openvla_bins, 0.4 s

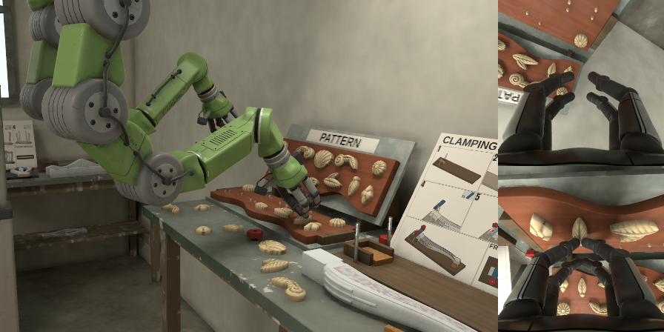R 144 101 1185, 49 76 42, -49 -16 85, 1, tips 19 -8 147, 18 8 147, -18 8 147, -18 -6 147. L -46 -92 1483, 44 72 53, -78 1 63, 19, tips 19 18 147, 18 -18 147, -18 -18 147, -18 17 147. Base. Camera 371, 2 -98 -17

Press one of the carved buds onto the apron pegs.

127 137 129 129 128 127 0 128 130 126 128 124 125 128 124 125 128 135 125 127 128 128 128 128 128 40 128 128 128 128 128 128 128 128 128 128 128 128 128 128 128
